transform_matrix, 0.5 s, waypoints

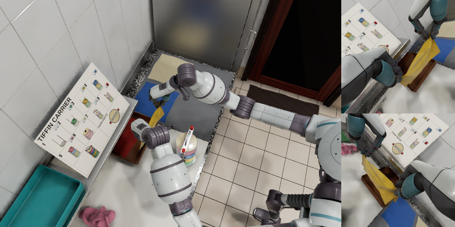R 918 -92 339, 9 1 -100, 91 41 8, 0, tips 21 47 154, 30 63 155, 6 61 155. L 918 105 336, 9 0 -100, -91 41 -8, 0, tips 21 -48 152, 31 -62 155, 7 -60 153. Base. Camera 570 584 1519, 20 -47 -86, -92 -39 0
right matrix: -0.408 0.909 0.087 0.918 0.913 0.409 0.009 -0.092 -0.027 0.083 -0.996 0.339; gripper: 0.000; thumb: 0.021 0.047 0.154; index: 0.030 0.063 0.155; middle: 0.006 0.061 0.155
left matrix: -0.406 -0.910 0.089 0.918 -0.913 0.408 0.005 0.105 -0.041 -0.079 -0.996 0.336; gripper: 0.000; thumb: 0.021 -0.048 0.152; index: 0.031 -0.062 0.155; middle: 0.007 -0.060 0.153
base: 0.000 0.000 0.000

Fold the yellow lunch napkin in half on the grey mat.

right matrix: -0.400 0.914 0.065 0.917 0.916 0.401 0.009 -0.097 -0.018 0.064 -0.998 0.284; thumb: 0.024 0.075 0.144; index: 0.029 0.045 0.147; middle: 0.007 0.053 0.151
left matrix: -0.414 -0.907 0.073 0.917 -0.910 0.415 0.002 0.100 -0.032 -0.066 -0.997 0.281; thumb: 0.023 -0.068 0.145; index: 0.029 -0.047 0.148; middle: 0.007 -0.056 0.151
